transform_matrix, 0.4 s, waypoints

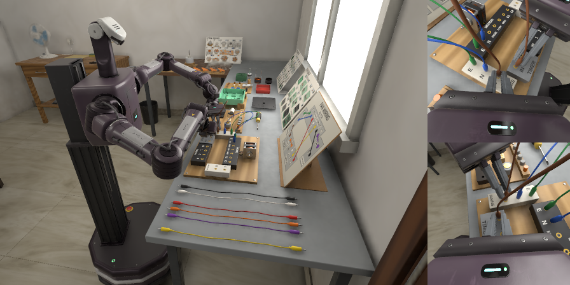R 463 64 66, 27 65 -71, 92 -38 0, 10. L 505 122 66, 13 -70 -70, -98 -18 0, 10. Base. Camera 415 -1039 657, 5 86 -50, 100 -7 -1
right matrix: 0.267 0.925 0.272 0.463 0.654 -0.381 0.654 0.064 0.708 0.004 -0.706 0.066; gripper: 0.010
left matrix: 0.124 -0.984 0.128 0.505 -0.691 -0.178 -0.701 0.122 0.712 -0.001 -0.702 0.066; gripper: 0.010
base: 0.000 0.000 0.000

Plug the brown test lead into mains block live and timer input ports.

right matrix: 0.274 0.924 0.266 0.463 0.652 -0.382 0.655 0.064 0.707 -0.006 -0.707 0.054; gripper: 0.000
left matrix: 0.134 -0.983 0.124 0.505 -0.696 -0.182 -0.694 0.122 0.705 0.007 -0.709 0.054; gripper: 0.000
